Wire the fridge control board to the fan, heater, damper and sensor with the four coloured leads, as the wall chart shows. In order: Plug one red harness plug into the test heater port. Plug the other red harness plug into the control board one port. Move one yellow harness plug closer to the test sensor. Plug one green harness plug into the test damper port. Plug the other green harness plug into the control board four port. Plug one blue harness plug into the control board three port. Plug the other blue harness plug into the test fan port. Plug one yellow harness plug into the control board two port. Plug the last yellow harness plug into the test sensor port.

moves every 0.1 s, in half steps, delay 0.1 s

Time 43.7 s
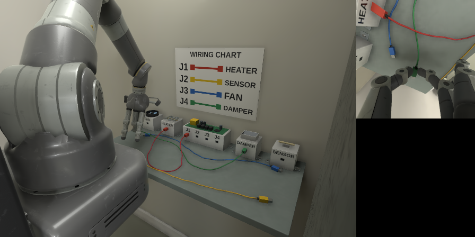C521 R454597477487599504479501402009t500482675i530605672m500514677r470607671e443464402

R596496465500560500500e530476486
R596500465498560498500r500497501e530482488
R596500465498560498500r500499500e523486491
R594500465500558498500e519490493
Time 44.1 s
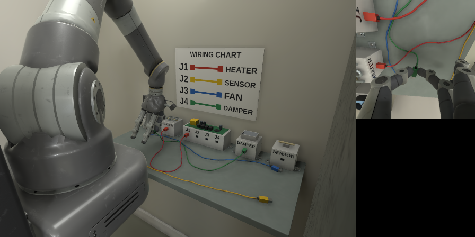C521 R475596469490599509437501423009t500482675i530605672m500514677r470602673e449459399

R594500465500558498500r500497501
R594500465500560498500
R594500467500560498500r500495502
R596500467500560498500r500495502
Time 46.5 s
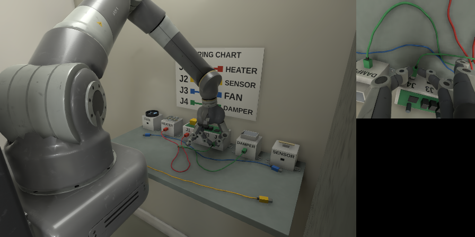C521 R536604451513599510408508539009t500482675i530605672m500514677r470596676e462471407

R506500511
R508500513
R512500518
R515500524e514508504
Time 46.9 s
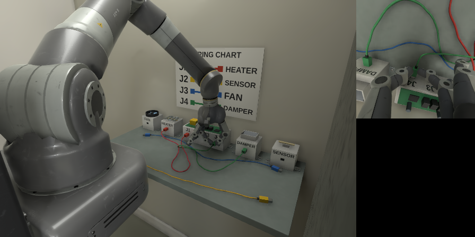C521 R537604452512599510408508539009t500482675i530605672m500514677r470596676e462472408

R516500527
R518500529
R516502527
R516500529
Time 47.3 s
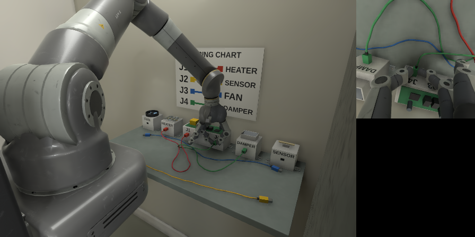C521 R538604454512599509408507539009t500482675i530605672m500514677r470596676e464474409

R516500527
R510500518
R501500506
R498500502
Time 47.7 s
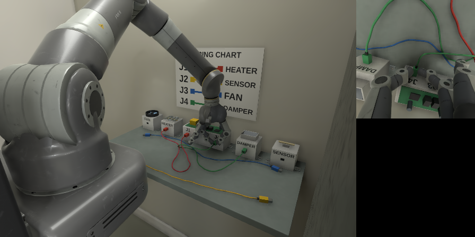C521 R538604454512599509408508540009t500482675i530605672m500514677r470596676e464473408

R496500499
hold
R498500500
hold
hold
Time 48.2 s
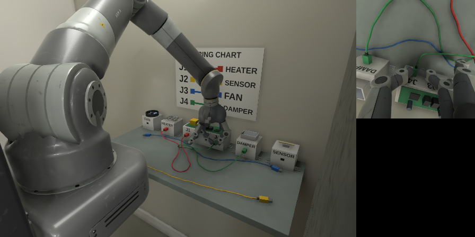C521 R537604454513599510408508540009t500482675i530605672m500514677r470596676e463472408

R500500500t500513495i500502499m500480491
Rt500501500i500501500m500499500
R502498500t500499500m500501500
R500496500t500498500m500502500
R497482493t500497499m500503499
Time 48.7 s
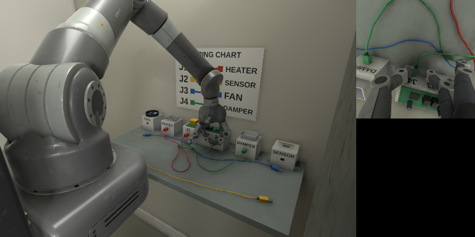C521 R537603454513599510408508539013t500480676i530605672m500516678r470596676e463472408

R494466485t500501500i500517487m500498500r500529481
R496458471502500500500t500506498m500491497r500525485
R502460456504498501500t500514495i500513490m500479492r500515491
R529464441510496499500t500501501i500511490m500502501r500509492
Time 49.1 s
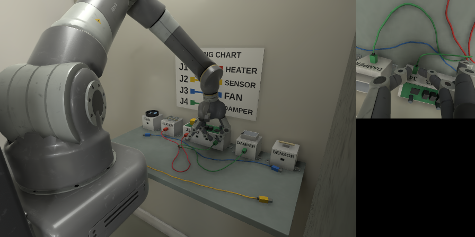C521 R536596449513599511408507539008t500481675i530615665m500512676r470618662e462464402

R554470431514494498500t500503499i500507494m500497499r500503497
R580480433516494498500t500495503i500505496m500511505r500507494
R595490441518492499500i500505496m500507503
R602498450518492499500i500505496
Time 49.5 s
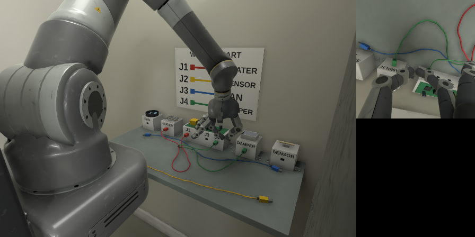C521 R550591435514596523407505536005t500484675i530620661m500512676r470623658e477455391

R602502452521492497500i500504496
R600510454521492497500m500501500
R600518454518492499500
R582534461516492498500
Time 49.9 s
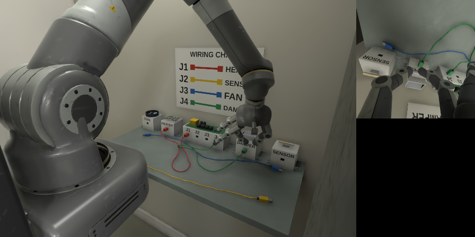C521 R572592424513592537405501530012t500481676i530624658m500517678r470625657e499458382

R563548469514494498500
R540546477
R522538487504498499500
R507522495
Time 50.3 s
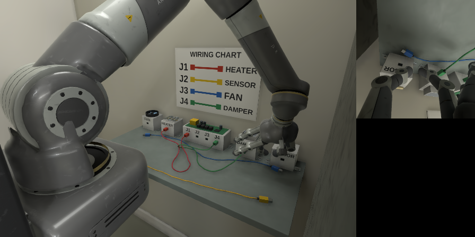C521 R584600418513589545404500527012t500481676i530624657m500517678r470625657e511465378

hold
R498500500
hold
hold
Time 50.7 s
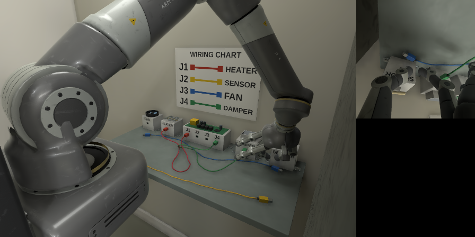C521 R585603417513588546404500526012t500481676i530624657m500517678r470625657e513467378

hold
R502512502502502500500
R503524505
R501528504
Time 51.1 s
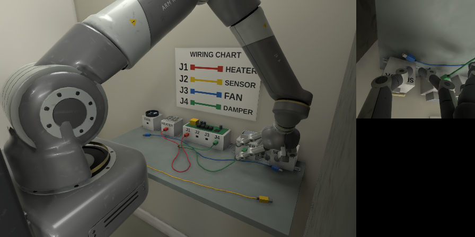C521 R585605418513588546404500527012t500481676i530624657m500517678r470625657e514467378

R500522502
R495514493
R490510484
R482504473
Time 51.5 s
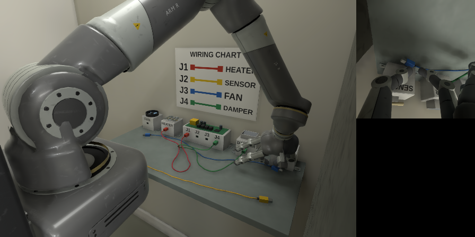C521 R584609417513588546404500527012t500481676i530624657m500517678r470625657e516470378

R475500464
R471502460
R471500460
R475500466
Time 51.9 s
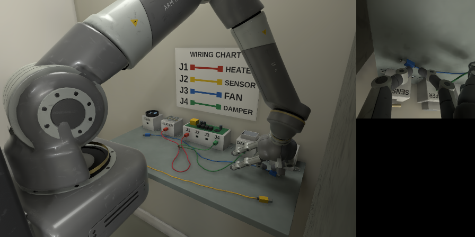C521 R579609408513587547404500527012t500481676i530624657m500517678r470625657e515466375

R480498473t500496500m500504500
R492482487495496503500t500493500m500506500
R502468498487492504500
R505474505475484504500t500496500
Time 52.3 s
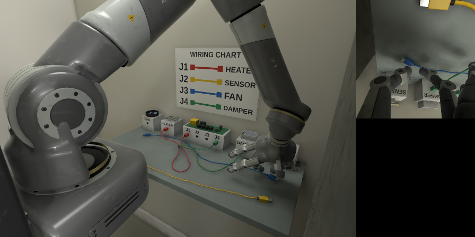C521 R576607405511589545403499525020t500477676i530624657m500520678r470625657e514464373

R507484507463476507500t500499500e456520564
R509492505453472505500
R507494505449470503500
R506494503449472501500
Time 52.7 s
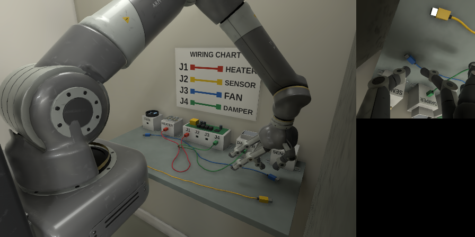C521 R577603405500599514400500504024t500475676i530624657m500522678r470625657e504469389

R506496501456474498500
R504498503466480497500
R502498502476488497500
R502500500486494498500
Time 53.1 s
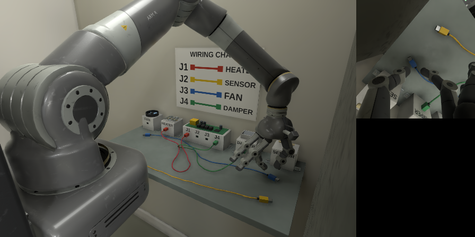C521 R578603405501600490401500490024t500475676i530624657m500522678r470625657e498476398

hold
hold
hold
R500514500500490500500
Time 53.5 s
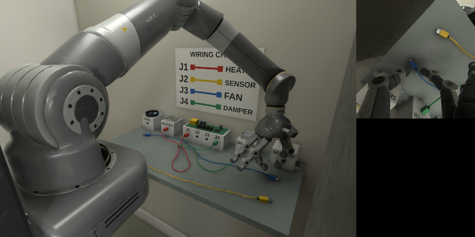C521 R578603404501599486401500488024t500475676i530624657m500522678r470625657e497479400

R502528500502480500500
R504532501502482498500
R504528501500490498500
R500526500
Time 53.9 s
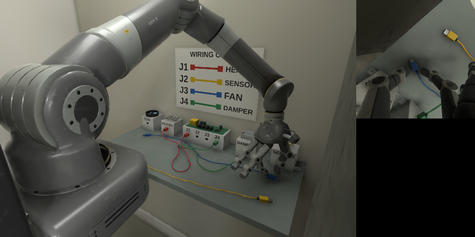C521 R579609404503599487403500476024t500475676i530624657m500522678r470625657e498482401

R500522500500498500500t500505500m500496500
R500512500t500506500m500495500
Rm500495500
Rt500506500m500495500
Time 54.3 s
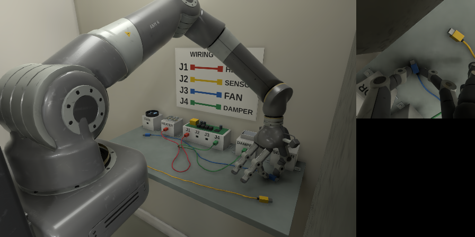C521 R579612404504599487403501475017t500478676i530624657m500519678r470625657e499483401

Rt500506500m500495500
Rt500505498i500499501m500492497r500499501
R496506499t500515493i500495505m500477489r500495505
Rt500524488i500493506m500464480r500493506
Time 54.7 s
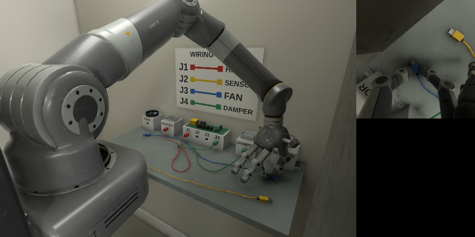C521 R579612405504599487403501475012t500481676i530624658m500516678r470624658e499483402

R496502499t500526487i500493506m500462478r500493506
R496486501t500526487i500492506r500492506
R493466503500496502500i500492506r500492506
R482450512498484500500i500492506r500492506
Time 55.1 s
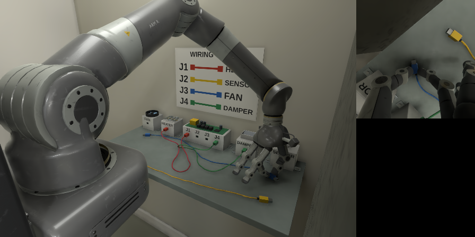C521 R579610405504599487403500475009t500482675i530616664m500514677r470616664e498483401

R469448520498472498500i500492505r500492505
R453452530496458497500i500492505r500492505
R440462536496448497500i500493504r500493504
R434476539497442495500i500493504r500492504
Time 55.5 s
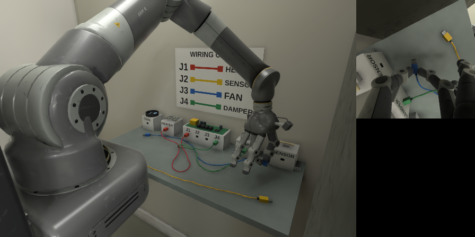C521 R569598411510599488416501446009t500482675i530605671m500514677r470605671e486471401

R433486541497440495500e445458490
R433494541499440496500i500495502r500494503
R433498541499440496500i500496502r500494503
R433500541499440496500
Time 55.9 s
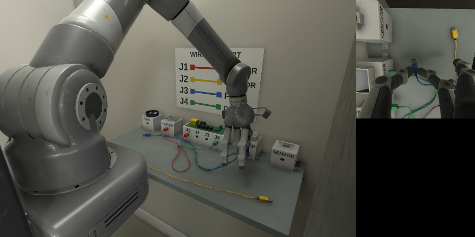C521 R555596421518598493450503414009t500482675i530599675m500514677r470598675e474462398

R433500541501440494500i500496502m500464480e455474489
R436500539501440494500e457476488
R434500539501440496500e464478487
R434500539503440496500e479476481
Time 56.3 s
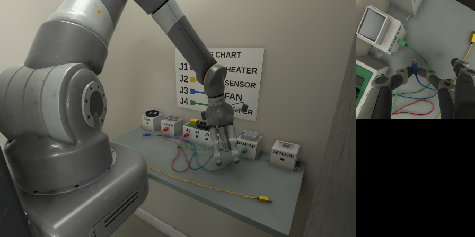C521 R542596429524597501489504401009t500482675i530595676m500514677r470595676e467458396

R436500539505440497500e489474478
R438504540505440497500e499478478
R438510540503440496500
R442514536505444497500
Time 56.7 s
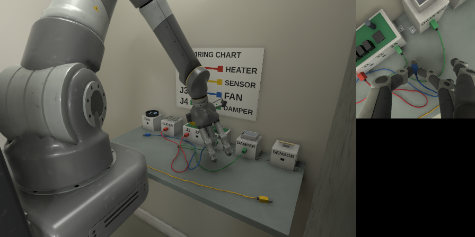C521 R526597440523596516540506409009t500482675i530595677m500514677r470595676e464452391

R451520531504452499500e534492487
R464520523502464500500
R473520516502476500500
R487510508502486500500
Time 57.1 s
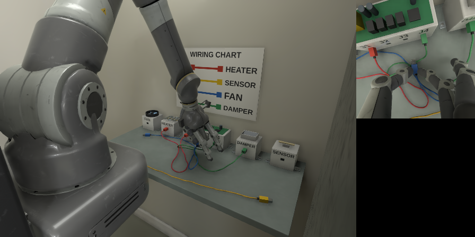C521 R517602446518595524565507424009t500482675i530595677m500514677r470595676e470452390

R498502502
R500500500
hold
hold
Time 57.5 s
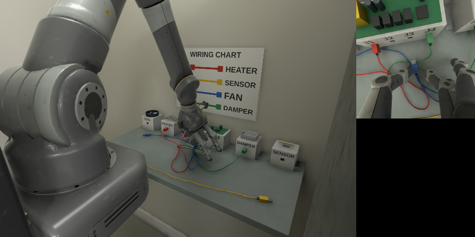C521 R517602446517595524566507426009t500482675i530595677m500514677r470595676e471452390

hold
hold
R500500498
hold
hold
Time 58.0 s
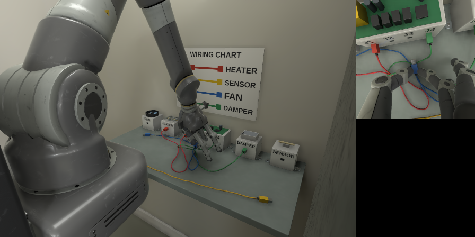C521 R517602446517595524566507425009t500482675i530595677m500514677r470595676e472452389

hold
R507500509495500503500
R513502520491498507500
R518504529487496508500
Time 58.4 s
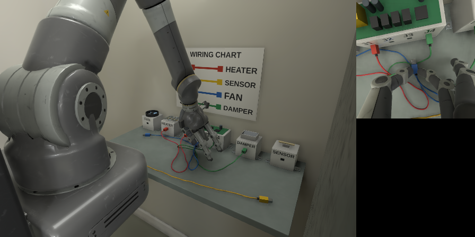C521 R518602448515597521567506426009t500482675i530595677m500514677r470595676e471454392

R522504529484494510500
R522502527485496508500
R521502525489498506500
R515502524493498503500
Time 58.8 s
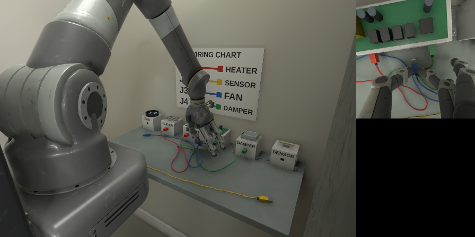C521 R523603453508599511569503427009t500482675i530595677m500514677r470595676e471461399

R515502522
R510502516
R507500509502500500500
R505500507
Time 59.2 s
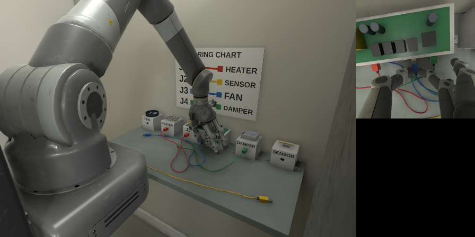C521 R525604457508599510569502428009t500482675i530595677m500514677r470595676e471464401

R505498507
R503500507
R503500505
R505500507
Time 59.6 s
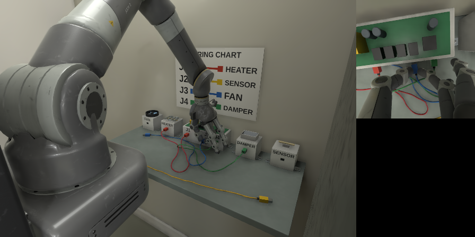C521 R526604458507599511569503428009t500482675i530595677m500514677r470595676e472465401

R509500509
R510500512
R514500516
R516500518
